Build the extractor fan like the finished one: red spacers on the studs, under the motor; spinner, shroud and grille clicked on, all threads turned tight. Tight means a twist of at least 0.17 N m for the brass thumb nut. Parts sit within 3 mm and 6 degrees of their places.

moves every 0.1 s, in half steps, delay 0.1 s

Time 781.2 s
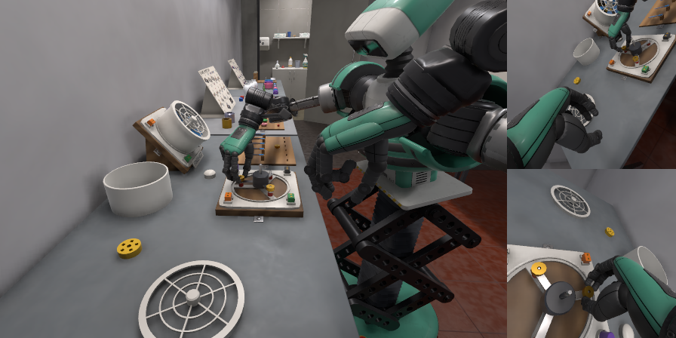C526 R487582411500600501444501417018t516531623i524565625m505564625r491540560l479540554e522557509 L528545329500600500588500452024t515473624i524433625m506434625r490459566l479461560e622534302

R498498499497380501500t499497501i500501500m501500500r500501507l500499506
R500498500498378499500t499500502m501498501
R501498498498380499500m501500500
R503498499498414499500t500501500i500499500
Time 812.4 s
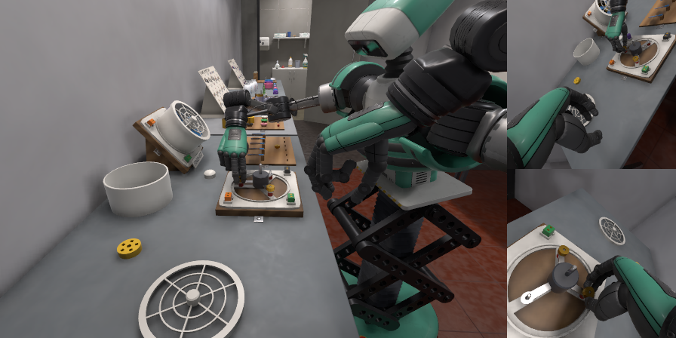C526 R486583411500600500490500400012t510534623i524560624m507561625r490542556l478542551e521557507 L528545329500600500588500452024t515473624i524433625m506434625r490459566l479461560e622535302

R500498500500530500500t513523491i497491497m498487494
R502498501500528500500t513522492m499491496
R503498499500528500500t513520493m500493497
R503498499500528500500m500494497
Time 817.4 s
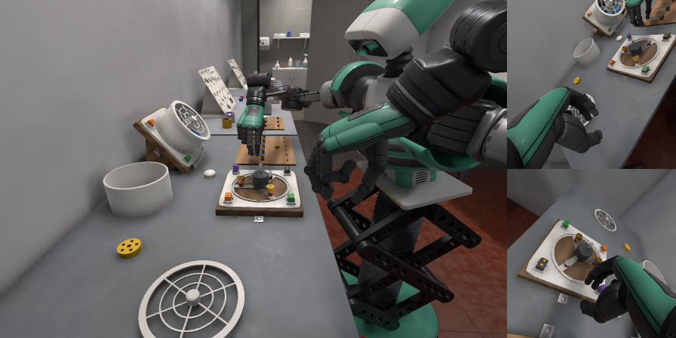C526 R499574442499600500482499402026t515526624i524567625m506567625r490540566l479539559e538552534 L528545329500600500588500452024t515473624i524433625m506434625r490459566l479461560e622534302

R536506601501438498500e555478544
R537506600501438498500e548478535
R537506600501438498500e544478529
R537506600503438499500e538480524
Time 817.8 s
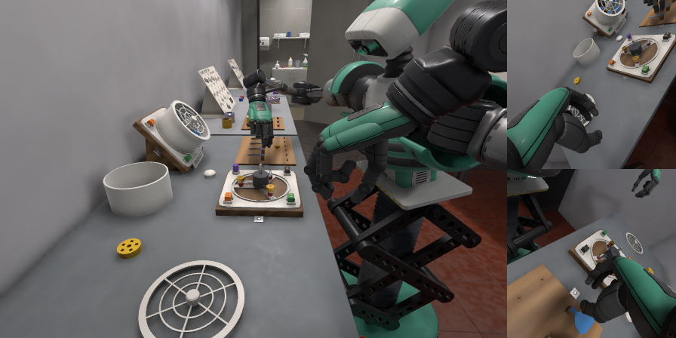C526 R507575463500600499525499403027t515526624i523568625m506568625r490540566l479539559e550548544 L528545329500600500588500452024t515473624i524433625m506434625r490459566l479461560e622534302

R537506600502438501500e537476522
R537508600503436499500
R535508599501438498500
R533514589501444498500
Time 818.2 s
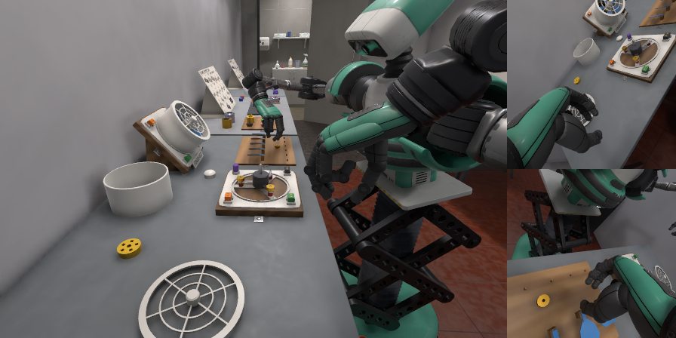C526 R514576483499600499565500424027t515526624i523568625m506568625r490540566l479539559e559543549 L528545329500600500588500452024t515473624i524433625m506434625r490459566l479461560e622534302

R526520573503454499500
R517530544503472499500
R506534518
R501524503
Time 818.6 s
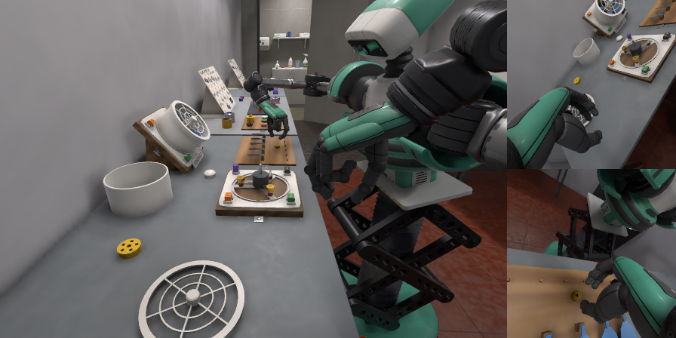C526 R519580495500600499583499444027t515526624i523568625m506568625r490541566l479539559e564540551 L528545329500600500588500452024t515473624i524433625m506434625r490459566l479461560e622534302

hold
hold
hold
R502516501502500501500
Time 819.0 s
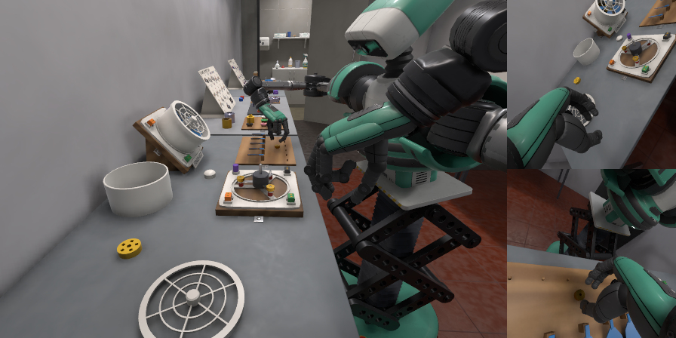C526 R519582495500600500583499444027t515526624i523568625m506568625r490540566l479539559e565540551 L528545329500600500588500452024t515473624i524433625m506434625r490459566l479461560e622534302

R504532502502498501500
R504538502
R500534500t500503500i500499500m500497500
R500520500t500505500i500497500m500495500
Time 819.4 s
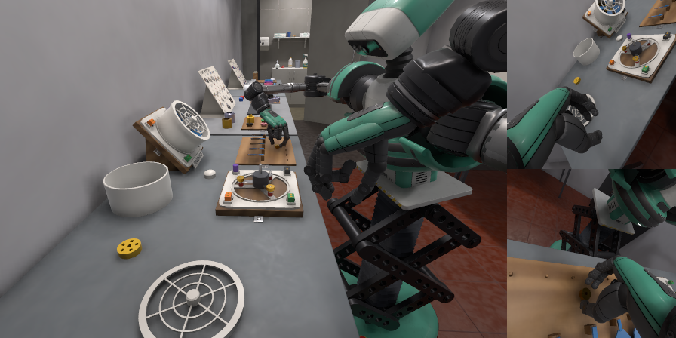C526 R520589496500600500583500444027t515526624i523568625m506568625r490541566l479539559e565541551 L528545329500600500588500452024t515473624i524433625m506434625r490459566l479461560e622534302

hold
R500500500t500504500i500497500m500495500
Rt500503500i500497500
Ri500497500
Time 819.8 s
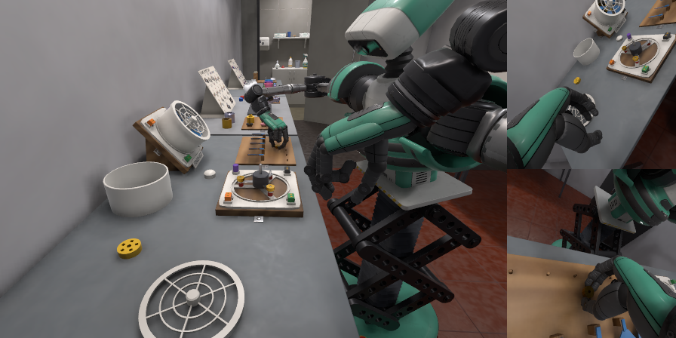C526 R520590496500600500583500445018t515531624i523565625m506562625r490540566l479539559e565541551 L528545329500600500588500452024t515473624i524433625m506434625r490459566l479461560e622534302

Rt499500500i500499501
Rt500506498i500499500m500497499r500500499l500500499
R500498500t501513496i499496498m500494497r500500497l501500497
R500490500t502517494i499493497m499492496
R500480500t501515495r500500497l501501497
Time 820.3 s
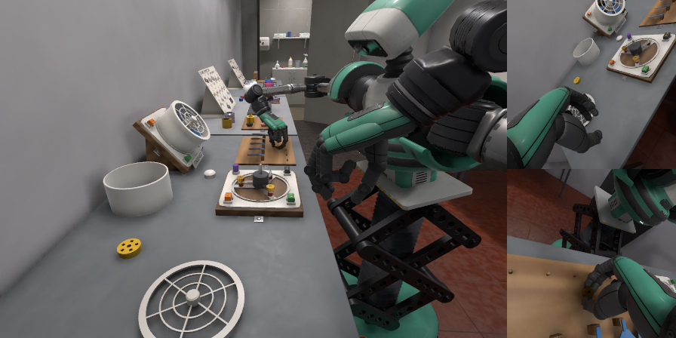C526 R520590496500600500583500445015t515533624i523563625m506561625r490540565l479539558e565541551 L528545329500600500588500452024t515473624i524433625m506434625r490459566l479461560e622534302

R502474501r500500497l501501497
R502472501i499492498
R500470500r500500497l500500498
R500472500l500500498
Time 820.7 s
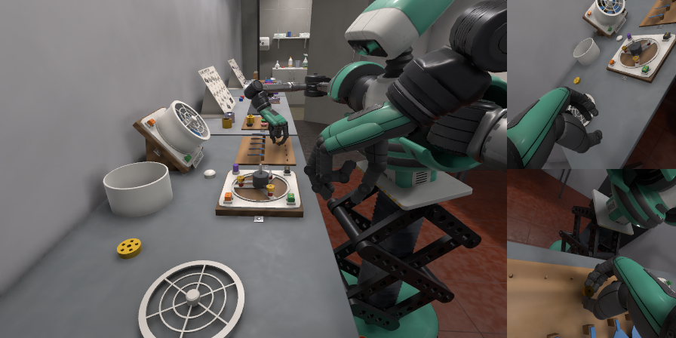C526 R520585496500600500583500445013t516534624i523563625m505560624r490540561l479540555e565540551 L528545329500600500588500452024t515473624i524433625m506434625r490459566l479461560e622534302

R500482500r500501497l500500498
R500492500
hold
Rr499501498l500501499
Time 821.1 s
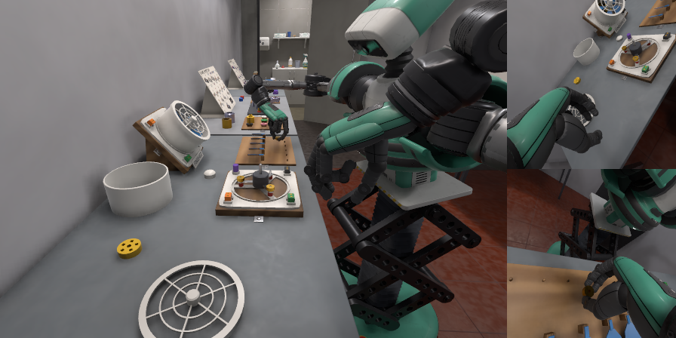C526 R520582496500600500583500445013t515534624i523563625m505560624r490541558l479540552e565540551 L528545329500600500588500452024t515473624i524433625m506434625r490459566l479461560e622534302

R499498497
R498486484500494500500
R495476465500486500500
R490478435500472500500
R486486412500464500500e404552445
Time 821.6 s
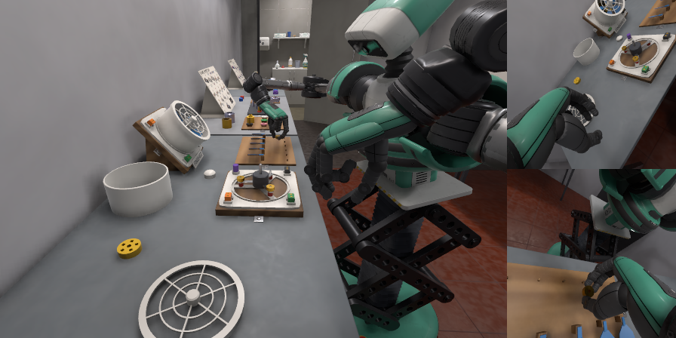C526 R519579492500600500586500448013t515534624i523563625m505560624r490542556l478541551e561543550 L528545329500600500588500452024t515473624i524433625m506434625r490459566l479461560e622534302

R484490398500458500500e394536431
R483490394500456500500e396510422
R484490392499456502500e401488416
R486490393499456502500e409474411
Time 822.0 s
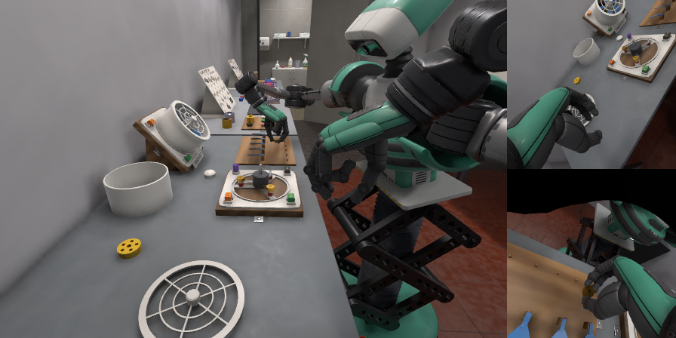C526 R516576472500600500597500475013t515534624i523563625m505560624r490542556l478541551e540550536 L528545329500600500588500452024t515473624i524433625m506434625r490459566l479461560e622534302

R484488392500456500500e417464403
R483490394500456500500e426456396
R483490394499456502500e438450392
R486490393497456501500e451446389
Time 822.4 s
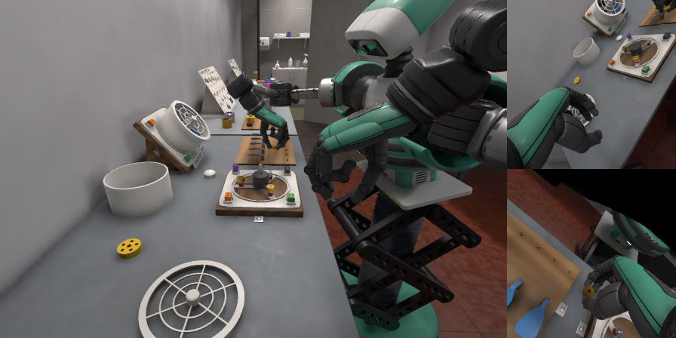C526 R512574450500600501600500507013t515534624i523563625m505560624r490542556l478541551e522543516 L528545329500600500588500452024t515473624i524433625m506434625r490459566l479461560e622534302

R485490394497458501500e463440385
R485492399497460501500e475442386
R488502419497466501500e488460404
R491516442499476502500e496480431
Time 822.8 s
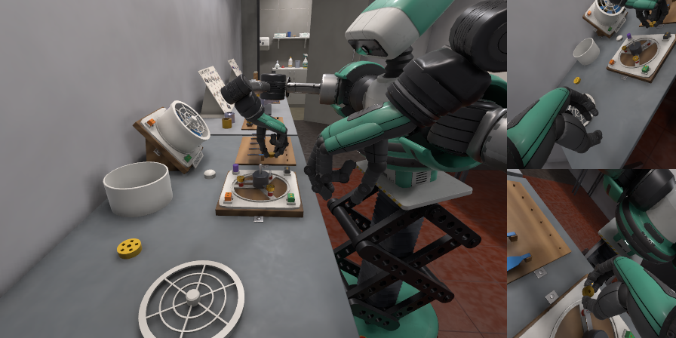C526 R508573428500600501593500536013t515534624i523563625m505560624r490542556l478541551e513531492 L528545329500600500588500452024t515473624i524433625m506434625r490459566l479461560e622534302

R494526472497488501500t500514496m501493498r500501499l500501499e498488462
R499528491e500488489
R500516500e501490503
R501506503500500500500
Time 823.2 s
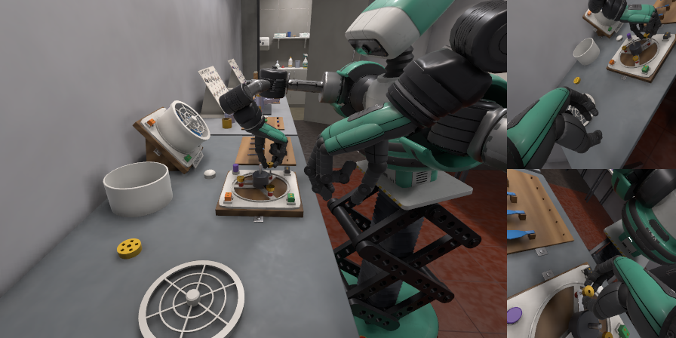C526 R507577421500600500588500547013t515533624i523563625m507560625r490542556l478542551e513528483 L528545329500600500588500452024t515473624i524433625m506434625r490459566l479461560e622534302

hold
R500500500
R500500500t500512496i499494498m499494497
R504502502i499495498
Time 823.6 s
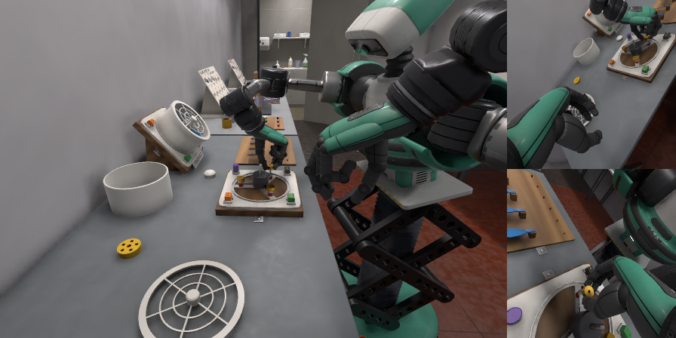C526 R507578421500600500588500547013t515533624i523563625m507560625r490543556l478542550e513527483 L528545329500600500588500452024t515473624i524433625m506434625r490459566l479461560e622534302

R506506502e501488503
Rt501513496i499494498m500493497e501490503
Rt501514495i499493498
hold
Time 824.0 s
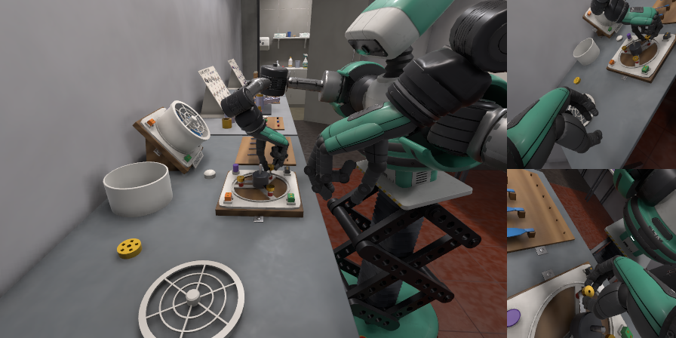C526 R508579421500600500588500547013t515533624i523563625m507560625r490543556l478542550e513526483 L528545329500600500588500452024t515473624i524433625m506434625r490459566l479461560e622534302

Rt502515495m499492497
hold
R499500502
R499502502e502488501
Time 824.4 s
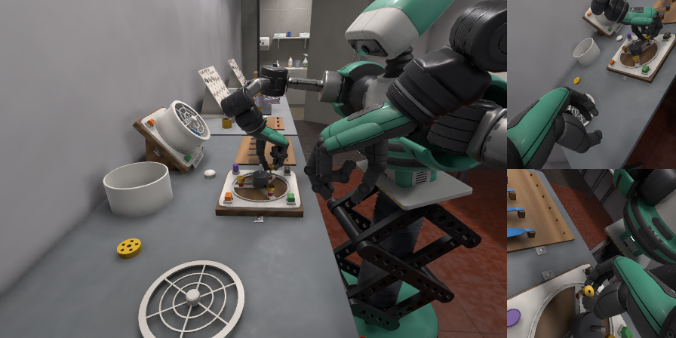C526 R508579421500600500588500547013t515534624i523563625m506560625r490543556l478542550e513526483 L528545329500600500588500452024t515473624i524433625m506434625r490459566l479461560e622534302

hold
hold
hold
R501500498
Re502488496
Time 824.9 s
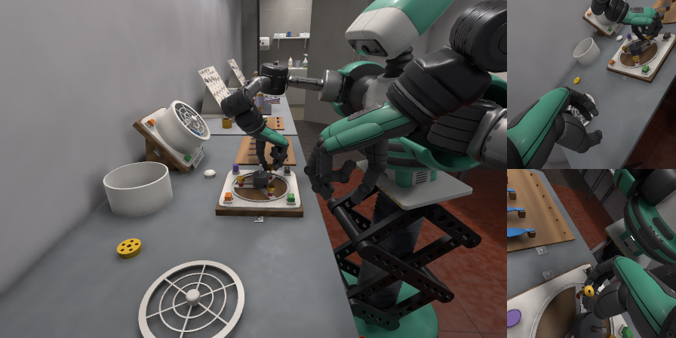C526 R508579421500600500588500547013t515533624i523563625m506560625r490543556l478542550e513525483 L528545329500600500588500452024t515473624i524433625m506434625r490459566l479461560e622534302

R501500498
hold
hold
hold
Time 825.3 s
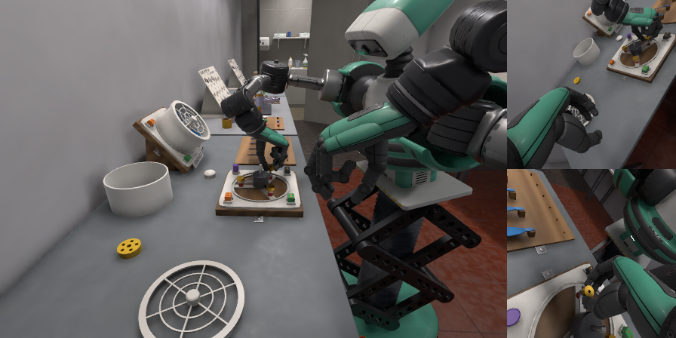C526 R508579421500600500588500547013t515533624i523563625m506560625r490543556l478542550e514523483 L528545329500600500588500452024t515473624i524433625m506434625r490459566l479461560e622534302

R500504500
R500506500
hold
hold
hold
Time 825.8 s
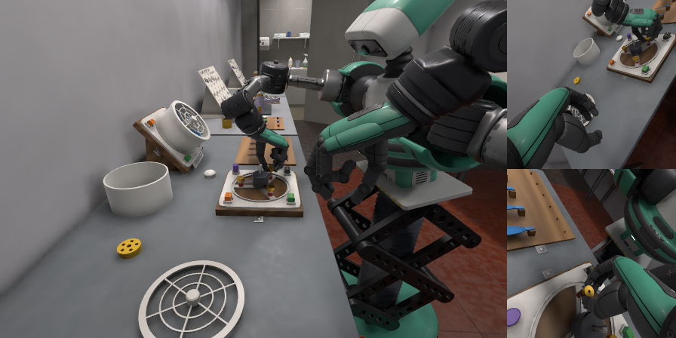C526 R508580421500600500588500547013t515533624i523563625m506560625r490543556l478542550e513524483 L528545329500600500588500452024t515473624i524433625m506434625r490459566l479461560e622534302

R500508500
R500514500
hold
hold
R500502500
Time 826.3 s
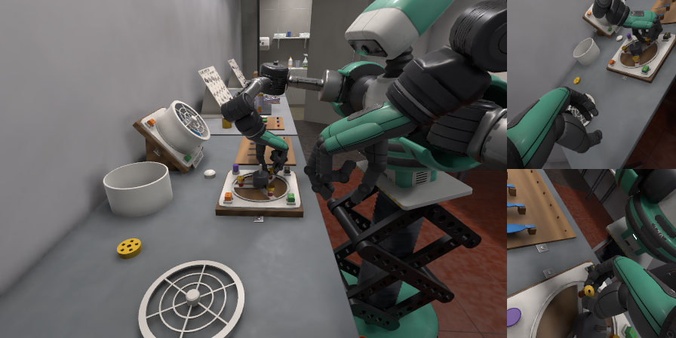C526 R508582421500600500588500547013t515533624i523563625m506560625r490543556l478542550e513524483 L528545329500600500588500452024t515473624i524433625m506434625r490459566l479461560e622534302

hold
R500502500500508500500t501517494i499492498m500492496
R499502502500550500500t501519493i499491497m500491495e502500533
R499502502500596500500
R498502504500620500500m499491496e513498594
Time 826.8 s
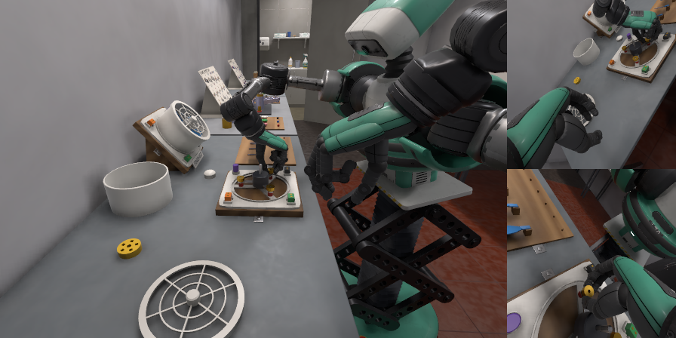C526 R508582421499600500594501535013t515534624i523563625m507560624r490543556l478542550e513525485 L528545329500600500588500452024t515473624i524433625m506434625r490459566l479461560e622534302

R498500504498626499500t502521492i499491497m499490496
R498500504498626499500t503522492i499490497m499489496e532492611
R500500504499626497500t503522491
R500500504499628497500t503522492e551472601
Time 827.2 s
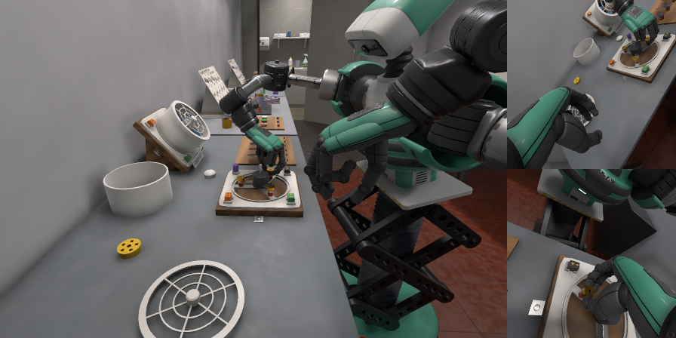C526 R508582421499600501587501451012t514534624i524562624m506560624r490543556l478542550e517524505 L528545329500600500588500452024t515473624i524433625m506434625r490459566l479461560e622534302

R503502503498620499500t502516495i498493498m500492497
R504500502498576499500t501505499i499498500m500497499
R502500501498530499500t500499500i500501500m500501500
Rt501499500
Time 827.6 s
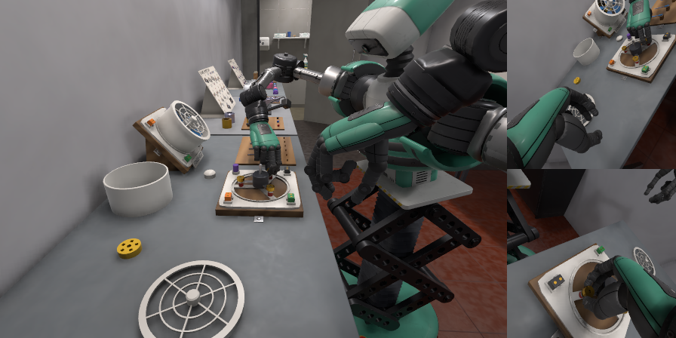C526 R508582422500600501529501404014t513533624i524563625m506561625r490543556l478542550e526518520 L528545329500600500588500452024t515473624i524433625m506434625r490459566l479461560e622534302

Rt501499500i501502500m500501500
Rt501498500i500503500m500502500
R502500501i500502500
Ri500500499
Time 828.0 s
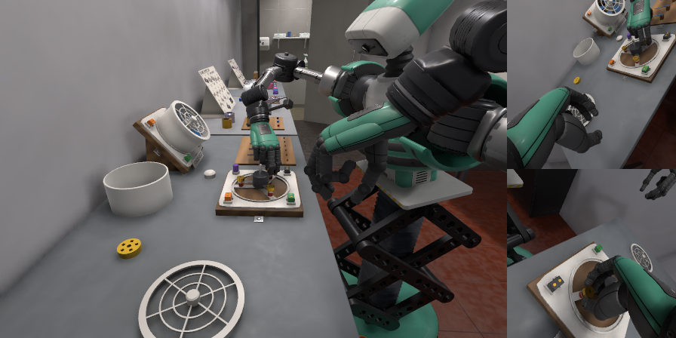C526 R508582422500600500527500404019t514531624i524565625m506563625r490543556l478542550e527518521 L528545329500600500588500452024t515473624i524433625m506434625r490459566l479461560e622534302

Ri500498500
R499498497
R499496497498492499500t500499500m500501500r500499502l500499501
R499498497500450500500t500498500i500501500m500502500r500497503l501497503e478518474
R500500500500406500500
